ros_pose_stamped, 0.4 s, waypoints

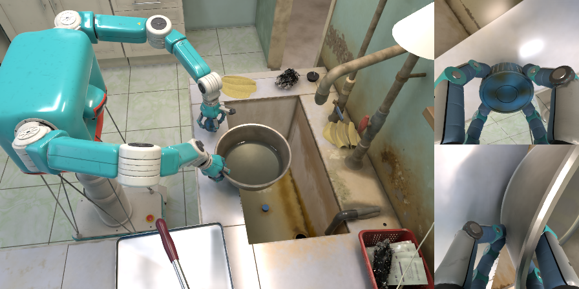R 545 -202 70, 50 15 -85, 78 -51 36, 1, tips 0 -7 120, 8 0 120, 0 7 120, -10 0 121. L 527 35 70, 1 0 -100, 26 -97 0, 54, tips 0 33 123, 34 0 123, 0 -34 123, -34 0 123. Camera 459 -843 1083, 6 60 -79, 99 -11 -1
right_pose: {position: {x: 0.5450, y: -0.2022, z: 0.0700}, orientation: {x: 0.829, y: 0.489, z: 0.263, w: 0.065}}
right_gripper: {position: 0.0007}
right_thumb: {thumb_x: 0.0000, thumb_y: -0.0071, thumb_z: 0.1197}
right_index: {index_x: 0.0080, index_y: 0.0000, index_z: 0.1200}
right_middle: {middle_x: 0.0000, middle_y: 0.0070, middle_z: 0.1198}
right_ring: {ring_x: -0.0102, ring_y: 0.0000, ring_z: 0.1208}
left_pose: {position: {x: 0.5271, y: 0.0349, z: 0.0697}, orientation: {x: -0.991, y: -0.131, z: -0.005, w: 0.001}}
left_gripper: {position: 0.0541}
left_thumb: {thumb_x: 0.0000, thumb_y: 0.0335, thumb_z: 0.1230}
left_index: {index_x: 0.0336, index_y: 0.0000, index_z: 0.1229}
left_middle: {middle_x: 0.0000, middle_y: -0.0340, middle_z: 0.1230}
left_ring: {ring_x: -0.0339, ring_y: 0.0000, ring_z: 0.1229}

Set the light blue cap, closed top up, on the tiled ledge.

right_pose: {position: {x: 0.5571, y: -0.2115, z: 0.0734}, orientation: {x: 0.833, y: 0.478, z: 0.272, w: 0.070}}
right_gripper: {position: 0.0000}
right_thumb: {thumb_x: -0.0010, thumb_y: 0.0146, thumb_z: 0.1026}
right_index: {index_x: -0.0233, index_y: -0.0020, index_z: 0.0898}
right_middle: {middle_x: -0.0040, middle_y: -0.0181, middle_z: 0.0993}
right_ring: {ring_x: 0.0267, ring_y: -0.0020, ring_z: 0.0749}
left_pose: {position: {x: 0.5269, y: 0.0363, z: 0.0289}, orientation: {x: -0.991, y: -0.132, z: -0.006, w: 0.002}}
left_gripper: {position: 0.0391}
left_thumb: {thumb_x: 0.0000, thumb_y: 0.0160, thumb_z: 0.1173}
left_index: {index_x: 0.0089, index_y: 0.0000, index_z: 0.1142}
left_middle: {middle_x: 0.0000, middle_y: -0.0084, middle_z: 0.1142}
left_ring: {ring_x: -0.0092, ring_y: 0.0000, ring_z: 0.1142}
